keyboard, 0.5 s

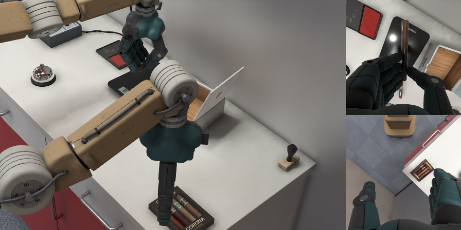R 31 942 848, -1 100 0, 6 0 100, 156, tips 0 -96 181, 43 93 184, 14 93 184, -14 93 184, -43 93 184. L -44 1095 1500, -1 100 1, 93 1 -37, 11, tips 0 22 180, 43 -15 184, 14 -15 184, -14 -15 184, -43 -15 184. Camera 1239, 3 66 75, 100 -5 0

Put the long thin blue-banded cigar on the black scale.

R> f42 L> f42 x11
